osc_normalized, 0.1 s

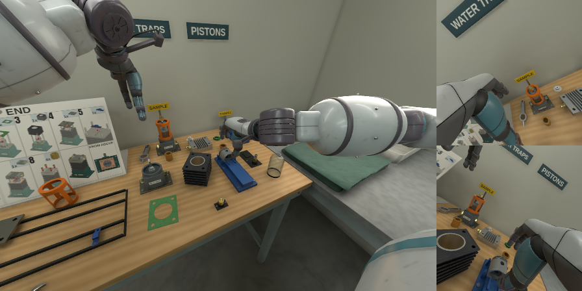R 635 -367 97, 39 -6 -92, 90 -19 39, 76, tips 21 9 153, 30 106 154, 6 106 155. L 797 -101 251, 0 0 -100, -100 0 0, 119, tips 22 14 152, 30 -130 154, 6 -130 154. Base. Camera 254 -51 417, 69 -48 -55, -57 -82 0

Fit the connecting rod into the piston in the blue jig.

[0.002, 0.003, 0.025, 0.004, 0.006, 0.014, -0.26, 0.000, 0.000, 0.000, 0.000, -0.013, 0.000, 0.003, -0.016, 0.001, -0.013, 0.013, 0.000, 0.000, 0.000, 0.000, -1.00, 0.000, 0.000, 0.000, 0.000, 0.000, 0.000, 0.000, 0.000, 0.000, 0.000, 0.000, 0.000]
